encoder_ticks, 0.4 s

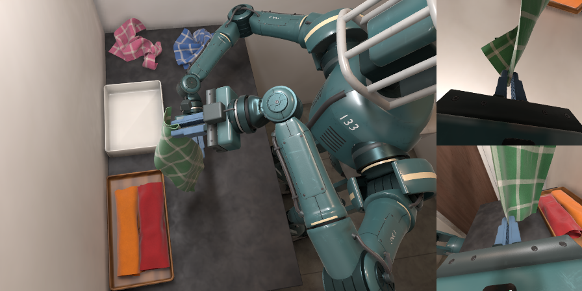R joints 58 43 -72 97 135 -44 -74, 450 -8 155, -5 96 -29, 100 4 -2, 3. L joints 127 34 -90 113 -112 77 -98, 506 63 469, 86 -15 -48, 11 99 -12, 10. Torso joints 324. Camera 511 372 1063, -12 -40 -91, -99 15 6
2704,2538,1226,3149,3579,1548,1202,3,3495,2432,1024,3329,776,2924,936,10,324

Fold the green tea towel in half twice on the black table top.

2734,2587,1202,3190,3542,1527,1254,2,3488,2446,1044,3332,844,2952,985,5,324
